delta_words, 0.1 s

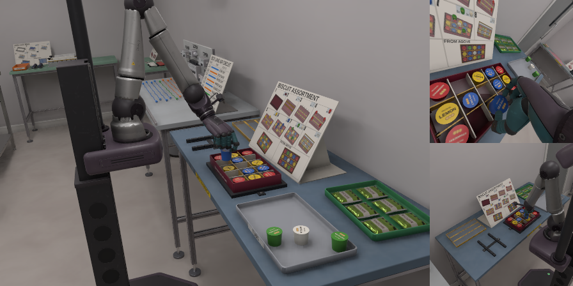R 3 516 1338, 4 100 2, 71 -2 -70, 22, tips 17 21 107, 17 71 108, 6 45 64, -10 41 58, -22 41 53. Base. Camera 1460, -3 34 94, 100 7 0

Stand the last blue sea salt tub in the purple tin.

R left 12 down 7 away 31 tipaway 0 close 15t500504499i501495498m500500500r500500500l500500500
